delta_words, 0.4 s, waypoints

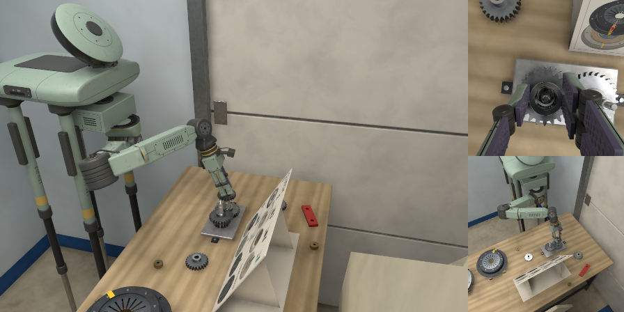R -39 793 1217, 37 93 -7, -17 -1 -98, 35. Base. Camera 925, -1 48 88, 100 2 0

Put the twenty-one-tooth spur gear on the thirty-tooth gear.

R left 1 down 28 tipaway 0 close 11 B500500500
